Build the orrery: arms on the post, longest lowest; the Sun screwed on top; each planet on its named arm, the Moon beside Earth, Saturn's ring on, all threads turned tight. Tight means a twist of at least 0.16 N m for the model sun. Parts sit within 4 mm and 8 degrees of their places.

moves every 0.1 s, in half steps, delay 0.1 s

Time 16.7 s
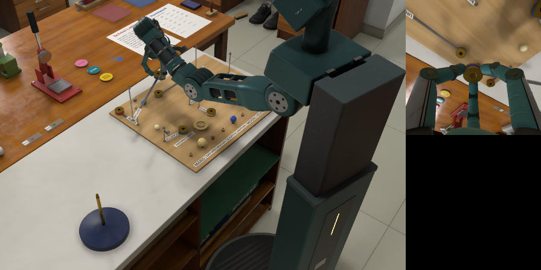C543 R457753599494600505447501415030t500476651i520511651m480512651e497724543

R434478417497468500500
R438480415500468500500
R443482411500470500500
R444484410499470501500
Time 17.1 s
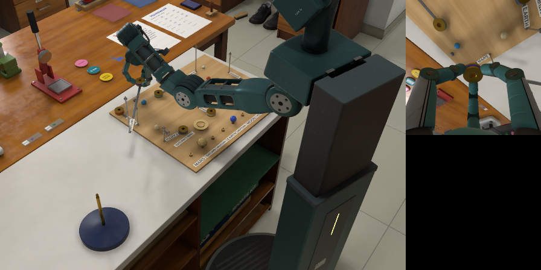C543 R443748581494600503469501405030t500476651i520511651m480512651e490724533

R447484407499468501500
R453486404500468500500
R455488401500468500500
R460488400499468501500
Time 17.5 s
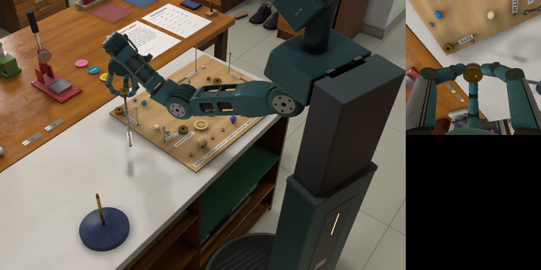C543 R431745561493600502492501400030t500476651i520511651m480512651e485725522

R464490399499468501500
R468490397500468500500
R473492396500468500500
R477492395499466499500
